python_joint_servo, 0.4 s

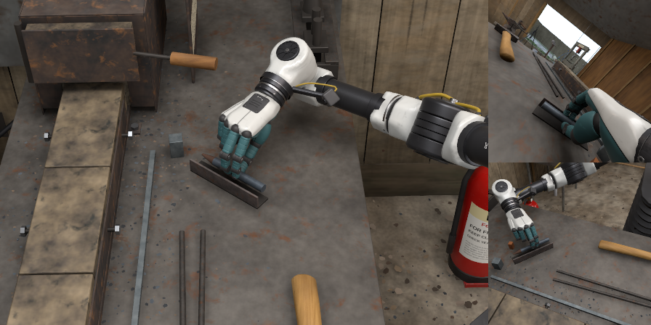R joints 36 55 38 -65 89 81, 506 -499 35, 32 38 -87, 52 69 50, 9, tips 16 36 123, 23 61 125, 6 60 125, -10 43 56, -22 42 51. Torso joints 208. Camera 484 537 1048, 1 -72 -69, -100 1 -2
arm.servo_j([0.636, 0.968, 0.667, -1.141, 1.558, 1.418])
arm.gripper.move(0.009)
arm.move_thumb(0.016, 0.036, 0.123)
arm.move_index(0.023, 0.061, 0.125)
arm.move_middle(0.006, 0.060, 0.125)
arm.move_ring(-0.010, 0.043, 0.056)
arm.move_little(-0.022, 0.042, 0.051)
torso.move(0.208)

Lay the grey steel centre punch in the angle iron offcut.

arm.servo_j([0.638, 0.949, 0.634, -1.159, 1.558, 1.380])
arm.gripper.move(0.000)
arm.move_thumb(0.017, 0.053, 0.117)
arm.move_index(0.023, 0.052, 0.122)
arm.move_middle(0.006, 0.052, 0.121)
arm.move_ring(-0.011, 0.043, 0.056)
